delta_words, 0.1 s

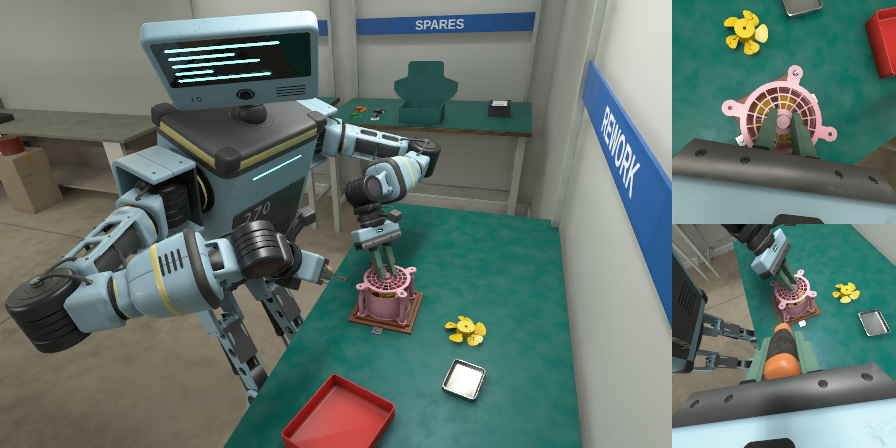R -65 494 701, 37 67 64, 86 0 -51, 30. L 87 636 886, 23 88 -43, -89 0 -46, 19. Base. Camera 751, -3 49 87, 100 6 0

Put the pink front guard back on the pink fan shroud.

R right 0 close 30 L down 10 near 1 tipaway 0 close 19 B500500500
